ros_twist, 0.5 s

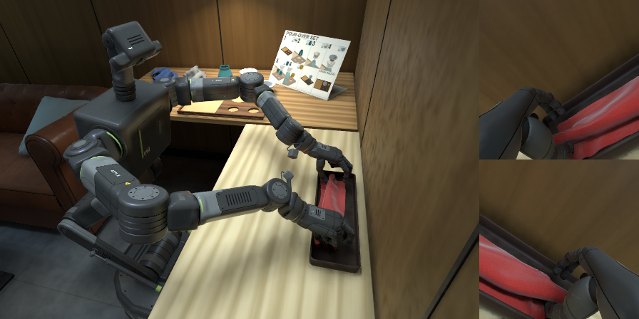R 724 -166 38, 31 6 -95, 95 2 31, 44, tips 15 17 124, 24 76 125, 6 76 125, -10 40 66, -21 39 59. L 718 89 39, 31 -5 -95, -95 -2 -31, 44, tips 15 -17 125, 24 -76 126, 6 -77 125, -10 -40 65, -22 -39 59. Base. Camera 678 -723 696, -27 76 -59, 95 29 -7

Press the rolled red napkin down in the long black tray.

right_twist: {linear: {x: -0.019, y: -0.046, z: 0.061}, angular: {x: 0.00, y: 0.00, z: 0.00}}
right_gripper: {position: 0.044}
right_thumb: {thumb_x: 0.000, thumb_y: 0.000, thumb_z: 0.000}
right_index: {index_x: 0.000, index_y: 0.000, index_z: 0.000}
right_middle: {middle_x: 0.000, middle_y: 0.000, middle_z: 0.000}
right_ring: {ring_x: 0.000, ring_y: 0.000, ring_z: 0.000}
right_little: {little_x: 0.000, little_y: 0.000, little_z: 0.000}
left_twist: {linear: {x: -0.020, y: 0.046, z: 0.060}, angular: {x: 0.00, y: 0.00, z: 0.00}}
left_gripper: {position: 0.045}
left_thumb: {thumb_x: 0.000, thumb_y: 0.000, thumb_z: 0.000}
left_index: {index_x: 0.000, index_y: 0.000, index_z: 0.000}
left_middle: {middle_x: 0.000, middle_y: 0.000, middle_z: 0.000}
left_ring: {ring_x: 0.000, ring_y: 0.000, ring_z: 0.000}
left_little: {little_x: 0.000, little_y: 0.000, little_z: 0.000}
cmd_vel: {linear: {x: 0.000, y: 0.000}, angular: {z: 0.000}}
